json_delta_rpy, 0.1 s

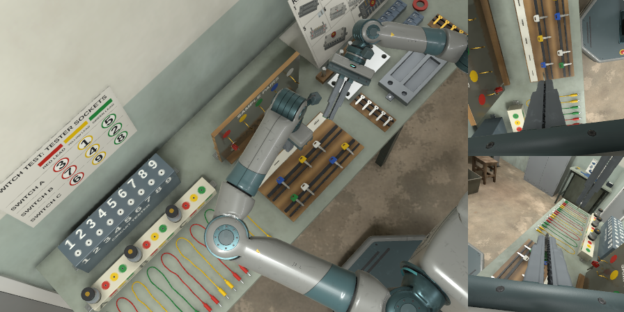R 557 -86 279, -25 88 -40, 89 37 25, 6. L 568 78 319, 0 0 -100, -100 0 0, 1. Base. Camera 185 508 1813, 30 -19 -94, -71 -70 -8

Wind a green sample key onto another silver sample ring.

{"right": {"position": {"x": 1.3, "y": 18.8, "z": 18.2}, "rotation": {"roll": 3.4, "pitch": 3.3, "yaw": -3.6}, "grip": 0.00}, "left": {"grip": 0.00}}
